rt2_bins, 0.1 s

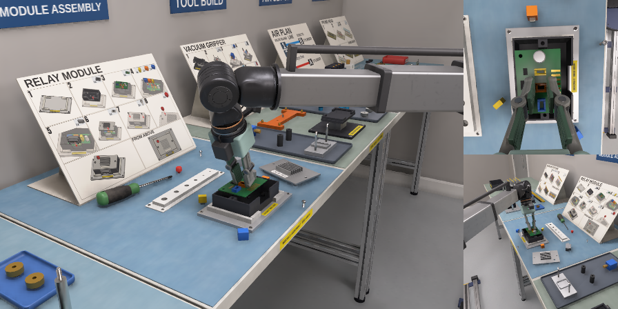R 485 -598 70, -39 0 -92, 0 100 0, 16. Camera 1189 -180 446, -78 -50 -37, -53 85 -1

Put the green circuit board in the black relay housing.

0 128 128 126 128 128 128 255
